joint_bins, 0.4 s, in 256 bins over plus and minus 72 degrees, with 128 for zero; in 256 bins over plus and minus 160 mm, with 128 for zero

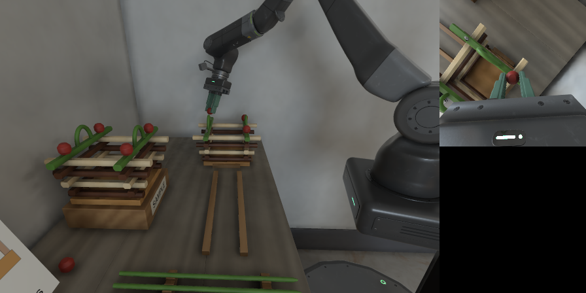R joints 22 53 56 24 70 -90, 666 -220 173, 19 33 -93, 87 -50 0, 24. Torso joints 428. Base. Camera 331 597 397, 31 -86 -40, -94 -34 -1

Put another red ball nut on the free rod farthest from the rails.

128 130 129 128 125 127 32 128 128 128 128
